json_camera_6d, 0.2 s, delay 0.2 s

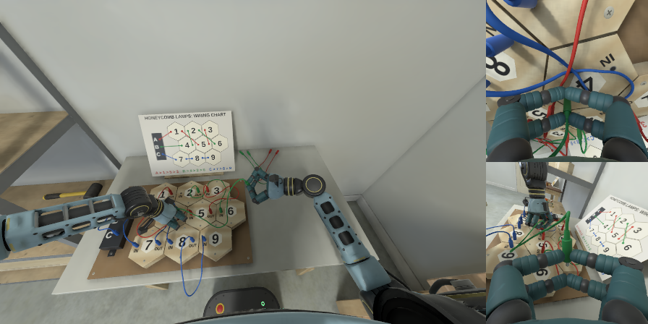R 11 86 579, -94 4 35, 11 -91 41, 5, tips 18 -10 108, 19 11 108, -19 5 107, -19 -5 107. L -257 215 643, 19 47 86, -77 -47 43, 0, tips 19 3 110, 19 -8 111, -19 -9 106, -19 9 105. Base. Head -5 48. Camera 673, 0 -67 -74
{"right": {"position": [0.011, 0.086, 0.579], "rotation": [-0.329, -0.418, -0.847, 0.111, -0.908, 0.405], "gripper": 0.005, "thumb": [0.018, -0.010, 0.108], "index": [0.019, 0.011, 0.108], "middle": [-0.019, 0.005, 0.107], "ring": [-0.019, -0.005, 0.107]}, "left": {"position": [-0.257, 0.215, 0.643], "rotation": [-0.609, 0.746, -0.269, -0.770, -0.475, 0.426], "gripper": 0.000, "thumb": [0.019, 0.003, 0.110], "index": [0.019, -0.008, 0.111], "middle": [-0.019, -0.009, 0.106], "ring": [-0.019, 0.009, 0.105]}, "base": [0.000, 0.000, 0.000], "head": [-0.087, 0.837]}

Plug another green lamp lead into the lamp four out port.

{"right": {"position": [0.010, 0.085, 0.580], "rotation": [-0.331, -0.418, -0.846, 0.110, -0.907, 0.406], "gripper": 0.000, "thumb": [0.018, -0.003, 0.103], "index": [0.026, -0.001, 0.098], "middle": [-0.019, -0.005, 0.099], "ring": [-0.019, 0.004, 0.100]}, "left": {"position": [-0.258, 0.217, 0.645], "rotation": [-0.610, 0.741, -0.281, -0.770, -0.472, 0.429], "gripper": 0.000, "thumb": [0.019, -0.001, 0.107], "index": [0.019, 0.000, 0.106], "middle": [-0.019, -0.005, 0.107], "ring": [-0.019, 0.006, 0.107]}, "base": [0.000, 0.000, 0.000], "head": [-0.087, 0.837]}
